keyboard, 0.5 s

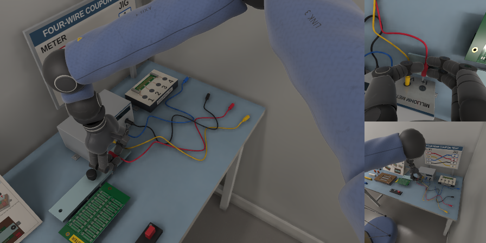R -198 716 521, 10 98 15, -44 18 -88, 4, tips 0 -14 158, 15 12 160, -15 13 160. Base. Camera 759, 0 73 68, 100 0 0

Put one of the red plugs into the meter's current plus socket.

> a13 f3 w6 x4
